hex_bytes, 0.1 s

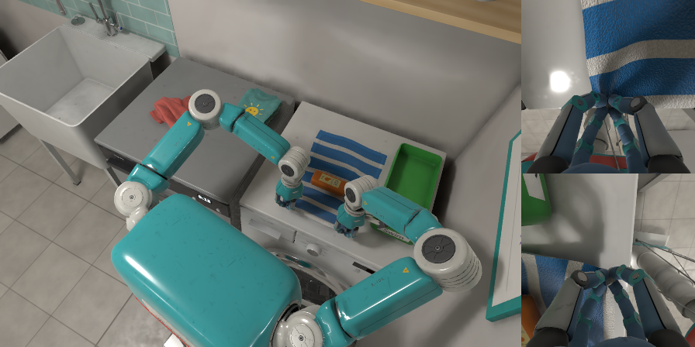R 273 972 439, 1 100 -7, -96 -1 -29, 3, tips 0 -8 123, 11 0 124, 0 9 123, -12 0 123. L 96 972 531, -2 100 -5, 96 3 27, 5, tips 0 10 124, 11 0 123, 0 -9 123, -9 0 124. Base. Camera 1871, 1 83 55, 100 -1 0

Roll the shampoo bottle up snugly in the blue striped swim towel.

89488E7C97D387B81BFFF8008008008008008008008008008008008007707667D48607BE801FFF800800800800800800800800800800800800800800800
